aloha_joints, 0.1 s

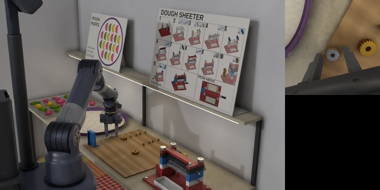R joints -52 65 56 -1 59 -3, 424 468 829, 1 -1 -100, 82 -57 1, 43. Torso joints 514. Base. Camera -227 -1352 1669, 40 87 -31, 91 -42 0
[-0.912, 1.136, 0.971, -0.010, 1.034, -0.044, 0.39, 0.514, 0.000, 0.000, 0.000]

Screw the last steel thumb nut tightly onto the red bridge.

[-0.912, 1.140, 0.971, -0.010, 1.028, -0.044, 0.39, 0.514, 0.000, 0.000, 0.000]
